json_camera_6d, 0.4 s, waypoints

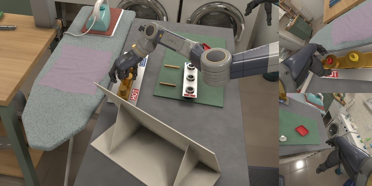R 540 -341 1435, -3 74 67, -67 -51 54, 96, tips 15 -12 123, 21 106 124, 4 106 125, -13 107 122, -28 104 102. L -61 -62 1281, -4 74 67, 98 -12 18, 62, tips 11 -8 124, 24 -85 125, 6 -85 126, -10 -40 66, -21 -39 60. Base. Camera 893, 3 -74 -67
{"right": {"position": [0.540, -0.341, 1.435], "rotation": [-0.745, 0.430, -0.510, -0.667, -0.514, 0.540], "gripper": 0.096, "thumb": [0.015, -0.012, 0.123], "index": [0.021, 0.106, 0.124], "middle": [0.004, 0.106, 0.125], "ring": [-0.013, 0.107, 0.122], "little": [-0.028, 0.104, 0.102]}, "left": {"position": [-0.061, -0.062, 1.281], "rotation": [-0.212, -0.662, 0.719, 0.977, -0.116, 0.180], "gripper": 0.062, "thumb": [0.011, -0.008, 0.124], "index": [0.024, -0.085, 0.125], "middle": [0.006, -0.085, 0.126], "ring": [-0.010, -0.040, 0.066], "little": [-0.021, -0.039, 0.060]}, "base": [0.000, 0.000, 0.000]}

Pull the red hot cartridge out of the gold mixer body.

{"right": {"position": [0.540, -0.341, 1.435], "rotation": [-0.745, 0.431, -0.510, -0.667, -0.514, 0.540], "gripper": 0.096, "thumb": [0.015, -0.012, 0.123], "index": [0.021, 0.106, 0.124], "middle": [0.004, 0.106, 0.125], "ring": [-0.013, 0.107, 0.122], "little": [-0.028, 0.104, 0.102]}, "left": {"position": [-0.054, -0.082, 1.285], "rotation": [-0.211, -0.661, 0.720, 0.977, -0.119, 0.177], "gripper": 0.063, "thumb": [0.015, -0.008, 0.125], "index": [0.024, -0.085, 0.125], "middle": [0.006, -0.085, 0.126], "ring": [-0.010, -0.040, 0.065], "little": [-0.021, -0.039, 0.060]}, "base": [0.000, 0.000, 0.000]}
